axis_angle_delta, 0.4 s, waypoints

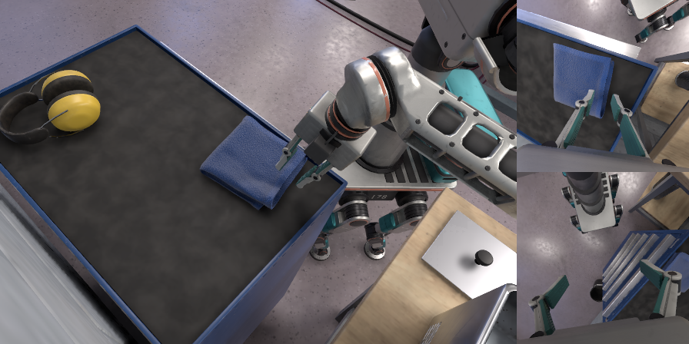R 342 12 1183, 0 0 -100, 0 100 0, 144. L 458 400 1031, 22 -16 -96, -76 59 -27, 38. Camera 600 775 1596, -11 -54 -83, -99 5 10

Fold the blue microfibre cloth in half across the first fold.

right position: 0.0 0.0 0.0
left position: 0.6 -0.5 -4.2; rotation: -0.64 0.00 0.77 0.4
